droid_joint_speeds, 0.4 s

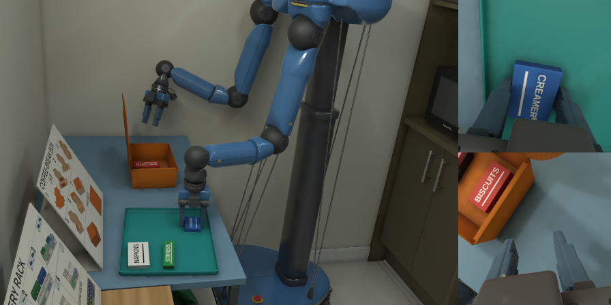R joints 11 6 108 23 -100 -49, 516 -211 936, 28 34 -90, 71 -70 -5, 44. L joints 24 6 91 0 -97 57, 438 379 819, 0 1 -100, 99 -16 0, 53. Torso joints 735. Base. Camera 720 1686 1648, -26 -88 -40, -97 24 9

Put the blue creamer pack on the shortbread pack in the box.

[0.00, 0.00, 0.00, 0.00, 0.00, 0.00, 0.53, -0.01, 0.00, 0.03, 0.00, -0.03, -0.02, 0.55, 0.000, 0.000, 0.000, 0.000]
